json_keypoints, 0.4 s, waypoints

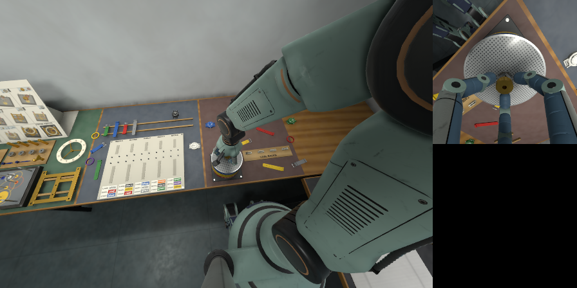R 268 131 935, 0 0 -100, 94 35 0, 31, tips 0 -23 147, 20 12 147, -21 12 147. Base. Head -6 63. Camera 35 203 1510, 45 -5 -89, -11 -99 0
{"arm": {"points": [267.1, 130.5, 1055.4, 243.6, 122.1, 935.2, 291.6, 140.0, 935.5], "thumb": [0.0, -23.5, 146.8], "index": [20.4, 11.9, 146.9], "middle": [-20.5, 12.0, 146.9]}, "base": [0.0, 0.0, 0.000], "head": [-0.106, 1.097]}

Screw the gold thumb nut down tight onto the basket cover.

{"arm": {"points": [266.2, 130.7, 1054.6, 258.8, 106.6, 934.5, 274.8, 155.3, 934.7], "index": [20.3, 12.1, 147.0], "middle": [-20.1, 11.7, 146.5]}, "base": [0.5, -0.1, 0.000]}
